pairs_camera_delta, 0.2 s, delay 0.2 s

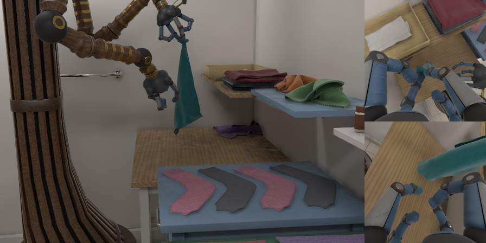R -66 -99 1895, 35 58 74, 93 -14 -33, 30, tips 0 -22 175, 34 0 132, 0 27 179, -34 0 133. L 1 -400 2003, 52 85 4, 29 -13 -95, 1, tips 0 7 177, 34 0 132, 1 -13 180, -34 0 132. Camera 1282, -1 -98 -20

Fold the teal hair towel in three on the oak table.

R: position x=+0 y=+0 z=+0 grip=-2 thumb thumb_x=+0 thumb_y=+3 thumb_z=-2 index index_x=+0 index_y=+0 index_z=+0 middle middle_x=+0 middle_y=+0 middle_z=+0 ring ring_x=+0 ring_y=+0 ring_z=+0 | L: position x=+0 y=+0 z=+0 grip=-1 thumb thumb_x=+0 thumb_y=-4 thumb_z=-2 index index_x=+0 index_y=+0 index_z=+0 middle middle_x=-1 middle_y=+8 middle_z=-4 ring ring_x=+0 ring_y=+0 ring_z=+1
